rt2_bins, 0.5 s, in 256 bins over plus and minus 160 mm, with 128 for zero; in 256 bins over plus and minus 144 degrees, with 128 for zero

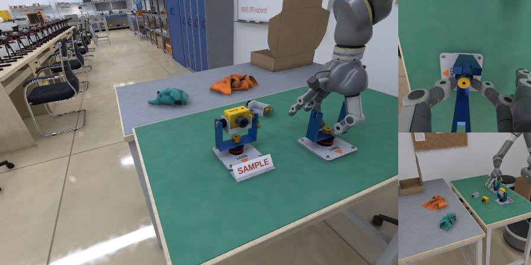R 482 24 65, 0 0 -100, 98 19 0, 26, tips 0 -27 175, 30 108 170, 0 22 177, -30 109 170. Camera 30 431 384, 85 -10 -52, -16 -98 -8

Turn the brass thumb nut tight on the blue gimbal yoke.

0 128 129 128 128 128 171 218 128 130 129 128 142 117 128 127 129 128 140 118
